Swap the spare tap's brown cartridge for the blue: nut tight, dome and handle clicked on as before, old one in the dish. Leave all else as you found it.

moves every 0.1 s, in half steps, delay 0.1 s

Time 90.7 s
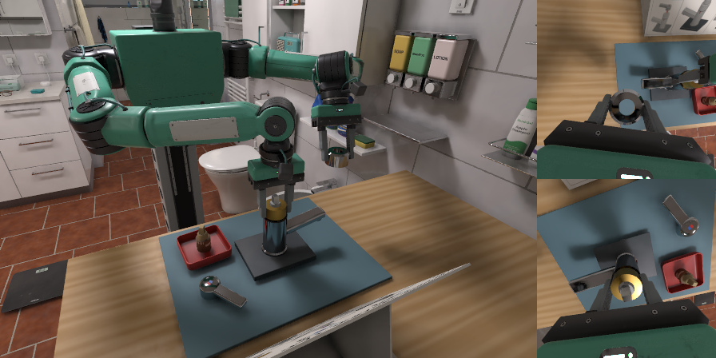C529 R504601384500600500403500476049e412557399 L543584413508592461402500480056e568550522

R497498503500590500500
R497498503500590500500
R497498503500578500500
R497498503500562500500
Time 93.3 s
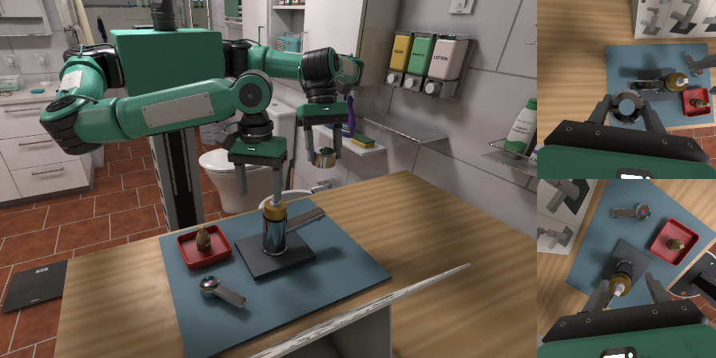C529 R491589377508599489404511526068e392555390 L529582405509592462402500478056e563548506

R421542458476436497500 L414504456498496501500
R425554460475436498504 L416510456498496501500
R432558456473438500500 L421512458
R441568456471440504500 L433514466499498498500
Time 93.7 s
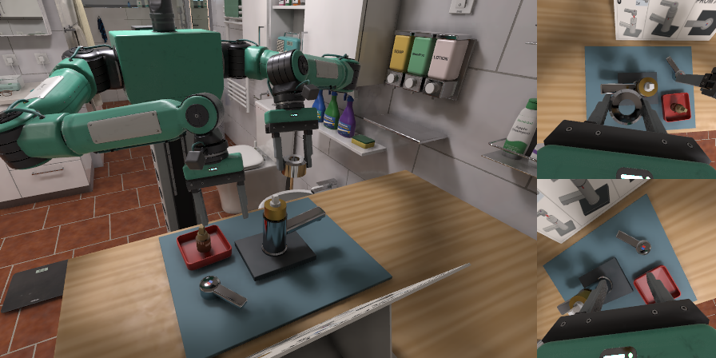C529 R476598369517596479402513483072e375560387 L513583396509592462403500476056e557548495

R457570460471444504500 L455510479
R475560469476452503500 L477506489
R490542480483468502500 L493502498
R498524491489482502500
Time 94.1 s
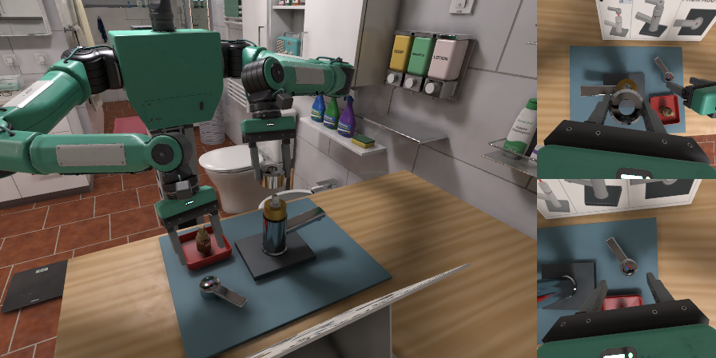C529 R466612359526591469418504443072e360565387 L502586390510592462403501475056e551549486

hold
hold
hold
hold
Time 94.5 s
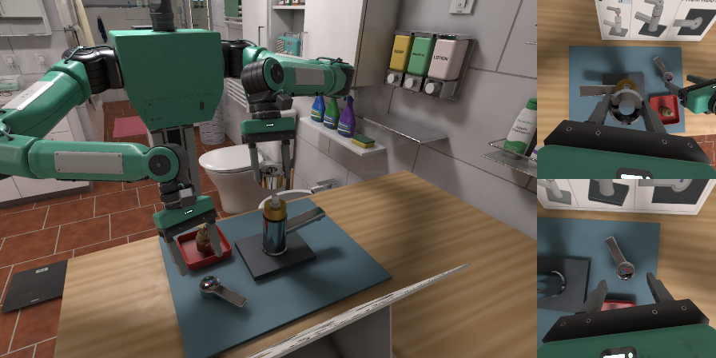C529 R466616358528590466423500437072e358566387 L502586390510592462403500475056e551549486

hold
R501498502
R504498502 L501498504
hold
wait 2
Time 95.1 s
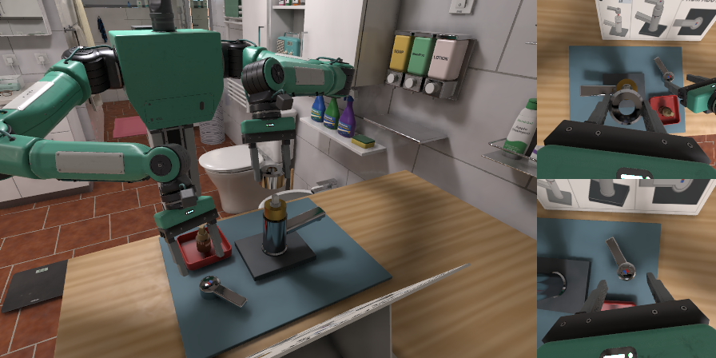C529 R467616358528590466423500437072e359566387 L503586390510592462403500475056e551549486

R500506500500500500497 L502498496
R505518496 L504500489
R511534491500498500487 L506502479
R514544485 L508506472
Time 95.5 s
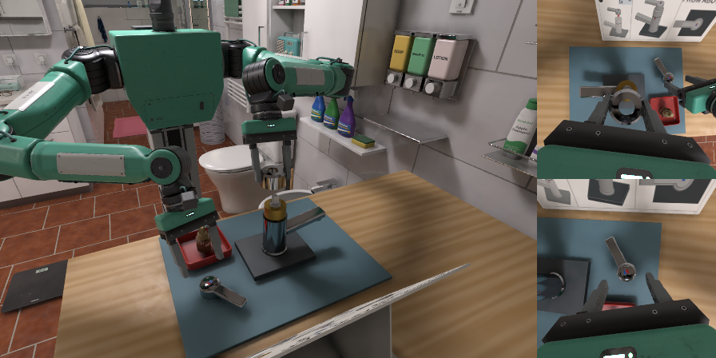C529 R467618357528590466423500437069e360567388 L503586389510592462403500475056e551549486

R514546485 L507512475
R511538488 L505520482
R508526493 L503526492
R504512499500500500460 L499530498
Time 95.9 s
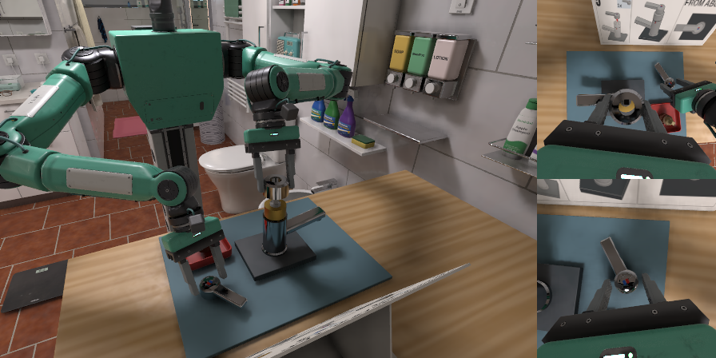C529 R470628354528590467423500436056e364572389 L505590383510592462403500475056e549551483

R501502502500500500460 L498534501
R500500503500500500490 L500534503
R500500503500500500490 L500534503
R500500503500500500490 L500532503
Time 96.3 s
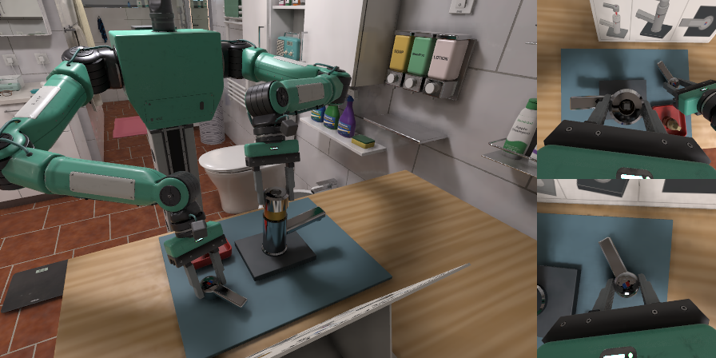C529 R471629353528590467423500436043e364572389 L505597383510592462403500475056e548554483

L500528503
L500524503
L501522502
L501528502
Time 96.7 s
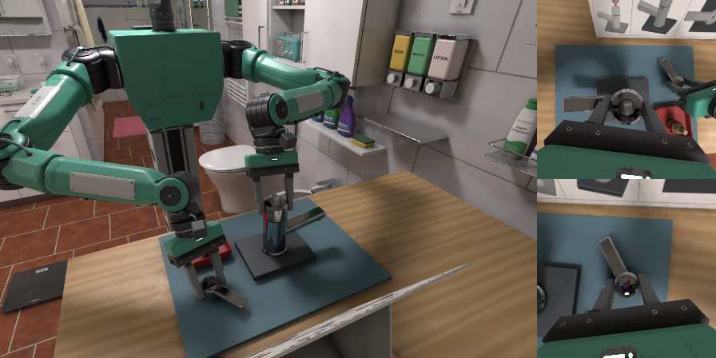C529 R471629353528590467423500436043e364572389 L505602383510591461403500475056e548557484

L501532502
L501534502
hold
hold
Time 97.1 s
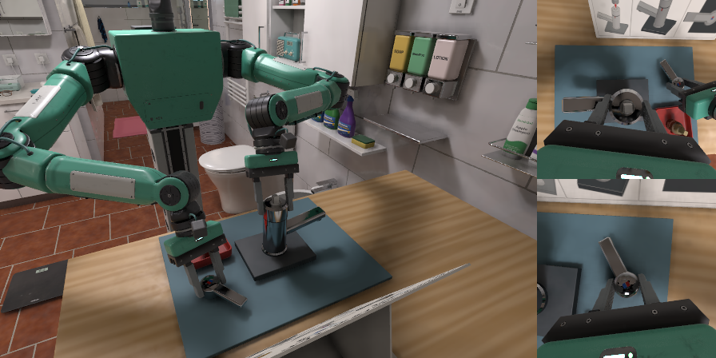C529 R471629354528590467423500436043e365572389 L505602383510591460403500475056e548558484

hold
R500500497
R502502496
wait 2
L503524503
L501512504
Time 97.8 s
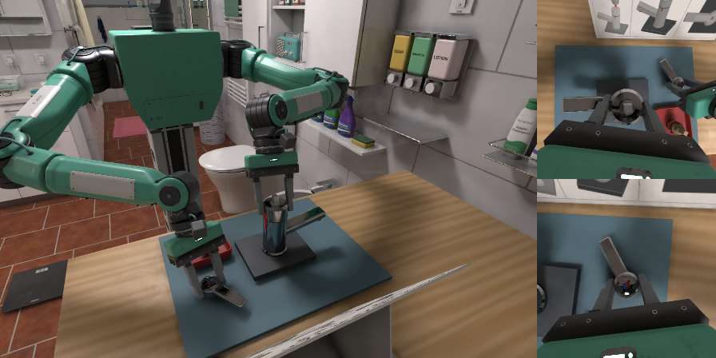C529 R471629353528590467423500436043e365572389 L505602383510591460403500475056e548558484

L501502504
L500492503
L500490503
hold
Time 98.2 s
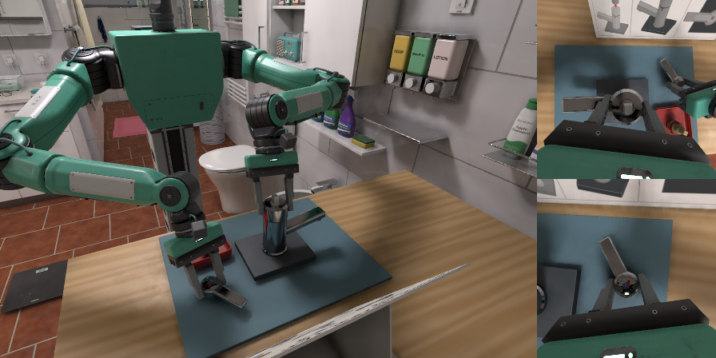C529 R471629353528590467423500436043e365572389 L505602383510591461403500475056e548558484

hold
L500490503503498500518
hold
L501494504502500499500
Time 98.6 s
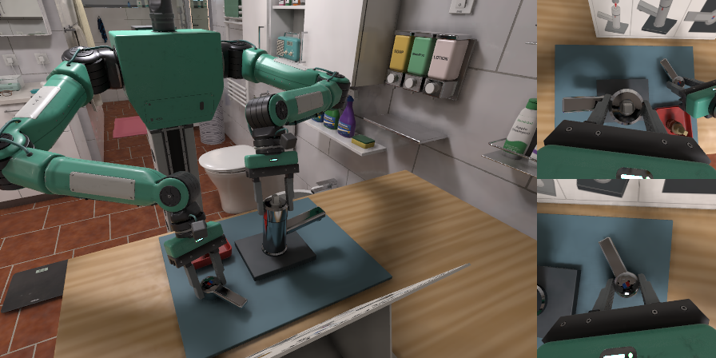C529 R471629353528590467423500436043e364572389 L505601383510592461403500474074e548557483

R500502500 L500502503
R500496500500496500500
R501486502500492500500
R504464505500486500500
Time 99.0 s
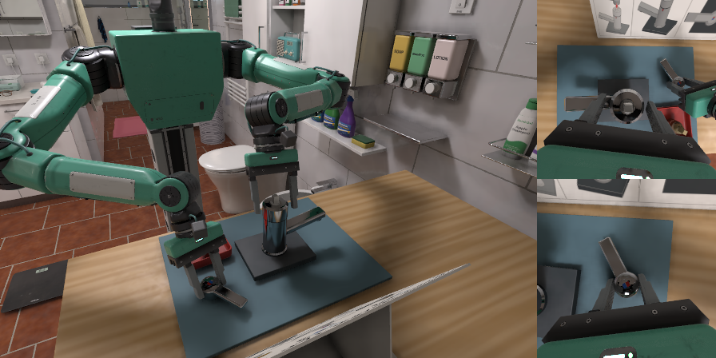C529 R471629353528590467424500435043e364572389 L505601383511592462403501475074e548557483

R506440510499478498500
R510424515499470498500 L498490507
R514420519500466500500 L498482510
R520420525500466500500 L498466515
